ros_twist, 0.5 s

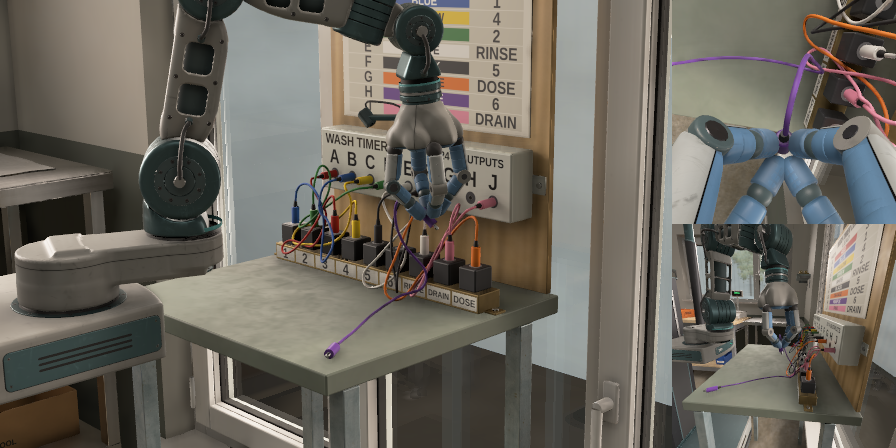R 516 -258 169, 10 -3 -99, 85 -51 10, 9, tips 0 -18 156, 17 0 156, 0 10 153, -9 0 153. Base. Camera -643 -1367 523, 64 73 -23, 75 -66 -2

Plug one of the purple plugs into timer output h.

twist: {linear: {x: 0.105, y: 0.058, z: 0.019}, angular: {x: -0.32, y: -0.60, z: 1.12}}
gripper: {position: 0.000}
thumb: {thumb_x: 0.000, thumb_y: 0.000, thumb_z: 0.000}
index: {index_x: 0.000, index_y: 0.000, index_z: 0.000}
middle: {middle_x: 0.000, middle_y: 0.000, middle_z: 0.000}
ring: {ring_x: 0.000, ring_y: 0.000, ring_z: 0.000}
cmd_vel: {linear: {x: 0.000, y: 0.000}, angular: {z: 0.000}}
